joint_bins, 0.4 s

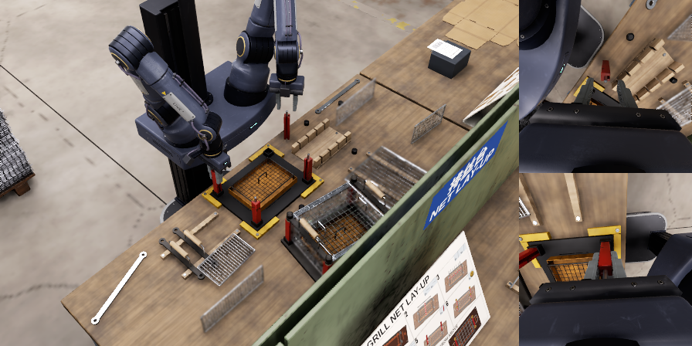R joints 2 13 3 138 -38 35 -57, 288 -218 93, 1 0 -100, -100 0 -1, 20. L joints -22 8 3 136 -25 48 -12, 270 136 152, 0 -1 -100, 83 56 0, 44. Torso joints 530. Base. Camera 1244 -926 1430, -48 46 -75, 71 70 -4

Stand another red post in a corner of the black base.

129 131 126 129 124 124 130 0 131 171 112 140 95 76 161 101 128 128 128 128
